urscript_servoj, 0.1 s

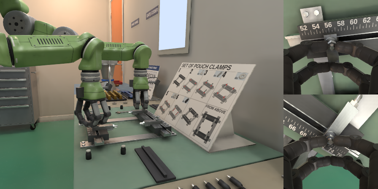R joints -20 -46 77 64 39 -117 113, 371 -92 57, 0 0 -100, 59 -81 0, 7, tips 19 -12 131, 18 12 131, -18 5 131, -18 -6 131. L joints -13 20 42 27 146 107 -120, 598 79 55, 0 0 -100, -15 -99 0, 8, tips 18 13 131, 18 -11 131, -18 -6 129, -18 5 130. Torso joints 774. Base. Camera 323 -712 273, 33 93 -18, 94 -33 1
servoj([-0.3564, -0.8065, 1.3524, 1.1160, 0.6781, -2.0361, 1.9750]) # right
rq_move(240) # right
set_thumb([0.019, -0.012, 0.131]) # right
set_index([0.018, 0.012, 0.131]) # right
set_middle([-0.018, 0.005, 0.131]) # right
set_ring([-0.018, -0.006, 0.131]) # right
servoj([-0.2276, 0.3420, 0.7360, 0.4667, 2.5471, 1.8673, -2.0893]) # left
rq_move(239) # left
set_thumb([0.018, 0.013, 0.131]) # left
set_index([0.018, -0.011, 0.131]) # left
set_middle([-0.018, -0.006, 0.129]) # left
set_ring([-0.018, 0.005, 0.130]) # left
set_torso([0.774])
set_base([0.000, 0.000, 0.0000])

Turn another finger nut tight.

servoj([-0.3847, -0.8408, 1.4194, 1.0474, 0.6517, -1.9850, 2.4644]) # right
rq_move(255) # right
set_thumb([0.018, -0.005, 0.127]) # right
set_index([0.018, 0.000, 0.124]) # right
set_middle([-0.018, -0.006, 0.124]) # right
set_ring([-0.018, 0.006, 0.124]) # right
servoj([-0.2123, 0.3493, 0.7527, 0.4240, 2.5585, 1.8431, -2.5813]) # left
rq_move(255) # left
set_thumb([0.018, 0.006, 0.127]) # left
set_index([0.018, 0.000, 0.125]) # left
set_middle([-0.018, 0.003, 0.124]) # left
set_ring([-0.018, -0.003, 0.124]) # left
set_torso([0.775])
set_base([0.000, 0.000, 0.0001])
